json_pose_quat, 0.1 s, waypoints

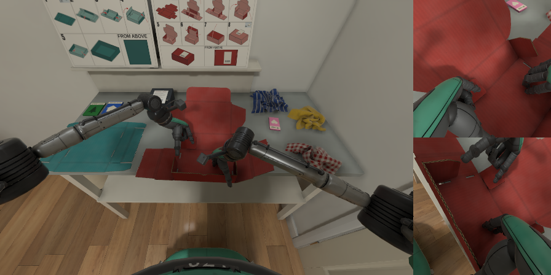R 395 -56 835, -27 -12 -96, 88 38 -29, 96, tips 15 -12 122, 21 104 125, 4 108 125, -13 107 121, -29 105 102. L 496 84 863, -52 -20 -83, -82 40 41, 71, tips 15 13 123, 16 -103 125, 6 -44 75, -10 -41 66, -21 -39 59. Base. Head 0 45. Camera 106 0 1361, 66 0 -75, 0 -100 0
{"right": {"position": [0.395, -0.056, 0.835], "rotation": [0.081, -0.543, -0.826, 0.125], "gripper": 0.096, "thumb": [0.015, -0.012, 0.122], "index": [0.021, 0.104, 0.125], "middle": [0.004, 0.108, 0.125], "ring": [-0.013, 0.107, 0.121], "little": [-0.029, 0.105, 0.102]}, "left": {"position": [0.496, 0.084, 0.863], "rotation": [0.283, 0.543, -0.788, -0.066], "gripper": 0.071, "thumb": [0.015, 0.013, 0.123], "index": [0.016, -0.103, 0.125], "middle": [0.006, -0.044, 0.075], "ring": [-0.010, -0.041, 0.066], "little": [-0.021, -0.039, 0.059]}, "base": [0.000, 0.000, 0.000], "head": [0.001, 0.787]}

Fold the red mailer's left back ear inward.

{"right": {"position": [0.391, -0.059, 0.823], "rotation": [0.098, -0.541, -0.823, 0.142], "thumb": [0.015, -0.012, 0.123], "index": [0.021, 0.106, 0.124], "middle": [0.004, 0.112, 0.126], "little": [-0.028, 0.105, 0.102]}, "left": {"position": [0.498, 0.085, 0.862], "rotation": [0.281, 0.544, -0.788, -0.064], "gripper": 0.073, "thumb": [0.015, 0.013, 0.122], "index": [0.016, -0.108, 0.123], "middle": [0.006, -0.043, 0.075], "little": [-0.021, -0.038, 0.060]}}
